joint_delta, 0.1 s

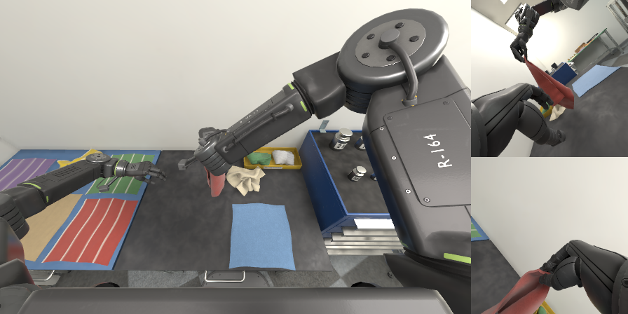R joints 116 2 -123 113 38 -67 121, 499 97 1142, 36 10 -93, 90 23 38, 0, tips 14 30 105, 22 40 105, 6 40 105, -9 36 47, -18 35 43. L joints 56 62 -86 63 160 -73 -116, 470 318 973, 4 -50 -87, -7 86 -50, 48, tips 13 -9 105, 20 -69 105, 5 -70 105, -8 -34 55, -18 -33 50. Torso joints 862. Base. Head 0 50. Camera 131 3 1527, 64 0 -77, 0 -100 0

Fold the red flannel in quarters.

Rt501519492i495491496m497492495r500500500l500500500 L500500500500500500500501t500500500i500501500m500500500r500500500l500500500 B500500500 E501500
